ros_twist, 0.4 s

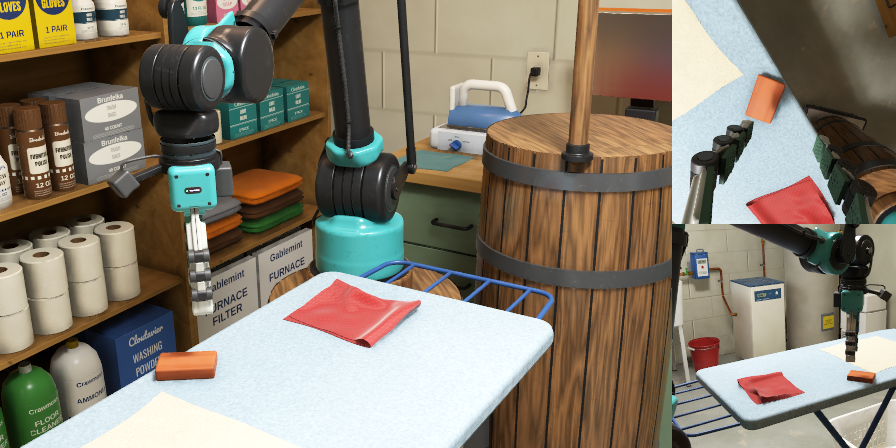R 516 441 973, 0 -1 -100, 2 -100 1, 75. Camera 526 1386 1374, -18 -93 -33, -98 19 -2

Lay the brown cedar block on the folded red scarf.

twist: {linear: {x: 0.045, y: 0.075, z: -0.071}, angular: {x: 0.00, y: 0.00, z: -0.36}}
gripper: {position: 0.075}
